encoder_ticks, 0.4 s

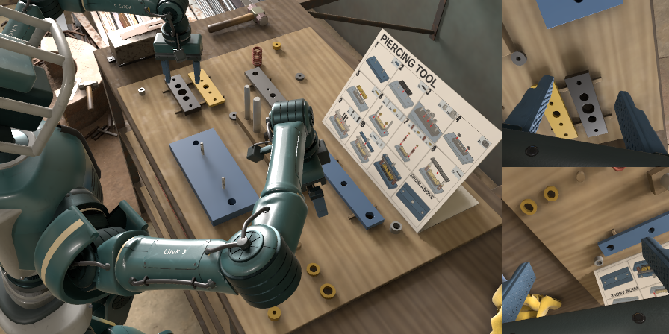R joints 144 55 -136 109 -77 78 -107, 459 -318 243, 23 -13 -96, 50 87 0, 110. L joints 109 36 -105 88 -75 87 -85, 507 179 186, 0 0 -100, -71 71 0, 64. Torso joints 428. Base. Camera -61 -720 1065, 43 48 -76, 74 -67 -1
3688,2669,502,3290,1169,2939,832,110,3288,2459,857,3053,1199,3042,1079,64,428,0,0,2048

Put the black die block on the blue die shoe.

3689,2668,502,3289,1171,2941,831,110,3231,2499,798,2945,1167,2975,1169,64,427,0,0,2048
